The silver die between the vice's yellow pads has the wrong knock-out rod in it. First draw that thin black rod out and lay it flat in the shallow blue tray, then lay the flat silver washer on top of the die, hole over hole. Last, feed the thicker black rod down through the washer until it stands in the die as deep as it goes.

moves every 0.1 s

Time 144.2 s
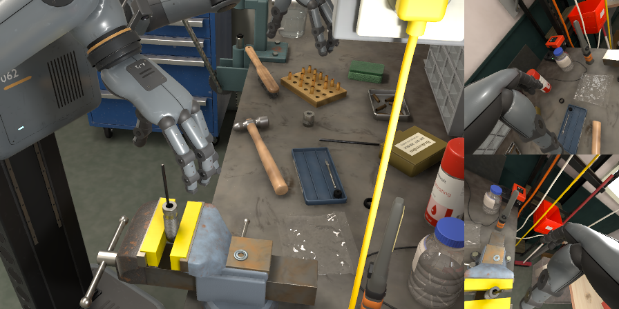C537 R477591380500600500581500442096t517487622i529606624m506607625r482607621e382580361 L527592470501600500419501558096t517513622i529394623m506393625r482393621e488597556

hold
Lm500502500
Lm500519499r501511502
Lm500544486r504542495
Li500501500m500555464r505563468
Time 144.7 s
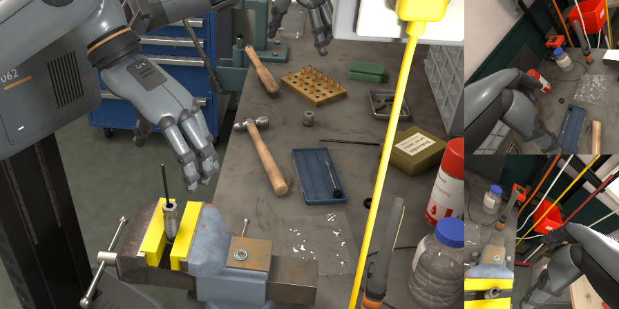C537 R477591380500600500581500442096t517487622i529606624m506607625r482607621e382580361 L527592470501600500419501558085t517513622i529394624m506428617r485423620e488597556

Lm500541458r504551450
Lm500518470r501523457
hold
Lm500501494r500501493
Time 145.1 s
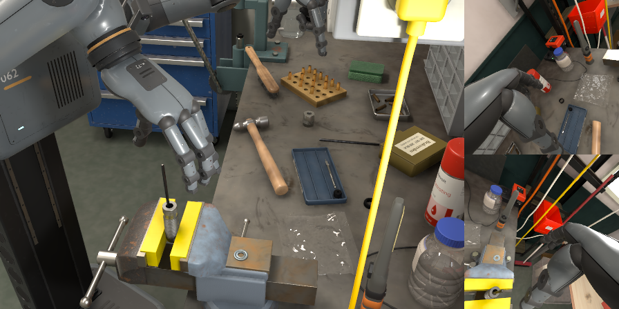C537 R477591380500600500581500442096t517487622i529606624m506607625r482607621e382580361 L527592470501600500419501558070t517513622i529395624m506456579r487461571e488597556

Li500501501m500500495r500499495
R497501499 L498500497499499501500t500494502i499511502
R493502498499499499500 L494501493496499503500t500489502i499517500
R489502496499498497500 L490503488494498506500t500488501i499513498
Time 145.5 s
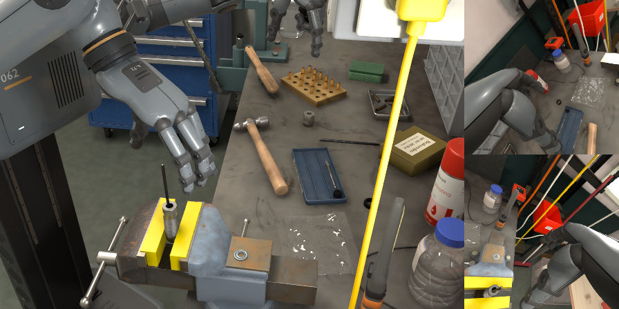C537 R475592379502600499582498443096t517487622i529606624m506607625r482607621e380580361 L526593468498600496418500557055t517505624i528409625m506456575r487460567e489598556

R485503494499497497500 L487504484492496508500t500489499i499510492
R482505492498497497500 L484504481490495509500t500490494i499510486
R480505492498497496500 L481506478489495511500t500488487i499511487
R478506491498496496500 L480506476488495512500t500488485i499510492
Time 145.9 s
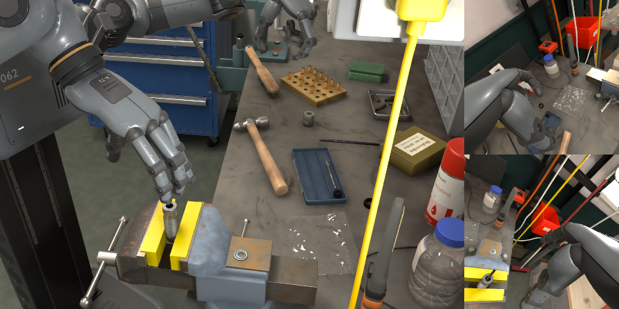C537 R467594376508600497584492447096t517487622i529606623m506607625r482607621e369582358 L518595458483597480414496551033t517489615i527423610m506456575r487460567e490602553

R475508490497495495500 L481506476487495512500t500490490i499510498
R474510490497495494500 L480507476487495512500t500490496
R473513489498495494500 L480507476487495512500t500490499i500505500
R475516490498494494500 L480506476487495511500t500496499i500501499
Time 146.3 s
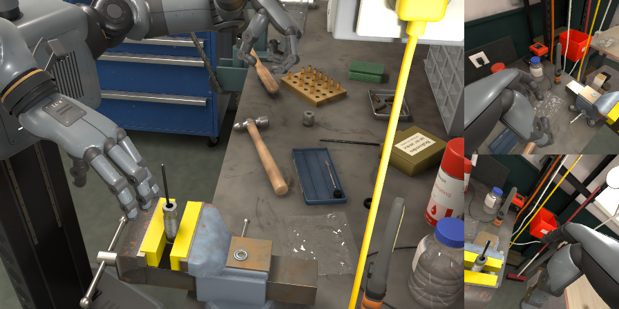C537 R456599371517598493587482454096t517487622i529606623m506607625r482607621e348584360 L509597447469586460412490546016t517477608i526432609m506456575r487460567e491609551

R477518491497494494500 L480507476488495511500t500497498i499506497m500500498r500500498
R479519493497495495500 L480508476488495512500t500503500i500503500m500499500r500500499
R482520494498495495500 L480508476487495512500t500498500m500500501r500500501
R486519495498496495500 L481508476487494512500t500497500m500500501r500500501
